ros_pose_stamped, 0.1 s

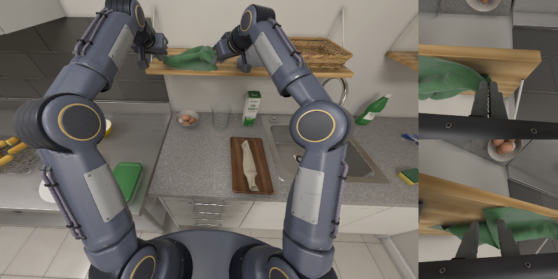R 690 3 455, 61 44 -66, -59 81 0, 26. L 687 231 464, 72 -3 -69, 5 100 0, 2. Base. Head 3 48. Camera 53 5 694, 67 3 -74, 5 -100 0
right_pose: {position: {x: 0.6900, y: 0.0027, z: 0.4551}, orientation: {x: -0.283, y: 0.865, z: 0.127, w: 0.393}}
right_gripper: {position: 0.0257}
left_pose: {position: {x: 0.6871, y: 0.2307, z: 0.4641}, orientation: {x: 0.022, y: 0.920, z: -0.008, w: 0.391}}
left_gripper: {position: 0.0018}
base: {forward: 0.0000, left: 0.0000, turn_left: 0.000}
head: {pan: 0.052, tilt: 0.835}

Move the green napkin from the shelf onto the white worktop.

right_pose: {position: {x: 0.6987, y: 0.0071, z: 0.4423}, orientation: {x: -0.282, y: 0.866, z: 0.127, w: 0.393}}
left_pose: {position: {x: 0.6876, y: 0.2306, z: 0.4639}, orientation: {x: 0.022, y: 0.920, z: -0.008, w: 0.391}}
left_gripper: {position: 0.0000}
base: {forward: 0.0000, left: -0.0002, turn_left: 0.000}
